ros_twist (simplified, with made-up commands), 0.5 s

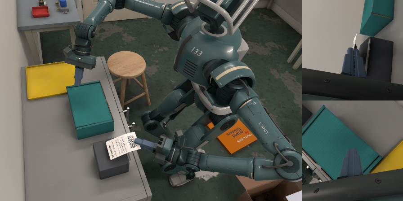R 560 -64 146, 29 42 -86, 83 -56 0, 0. L 399 255 117, 79 -61 -1, 0 1 -100, 0. Base. Camera 590 692 906, -29 -59 -76, -94 33 11

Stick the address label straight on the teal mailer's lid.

right_twist: {linear: {x: 0.000, y: 0.000, z: 0.000}, angular: {x: 0.00, y: 0.00, z: 0.00}}
right_gripper: {position: 0.000}
left_twist: {linear: {x: 0.035, y: -0.094, z: 0.023}, angular: {x: 0.00, y: 0.04, z: 0.00}}
left_gripper: {position: 0.000}
cmd_vel: {linear: {x: 0.000, y: 0.000}, angular: {z: 0.000}}
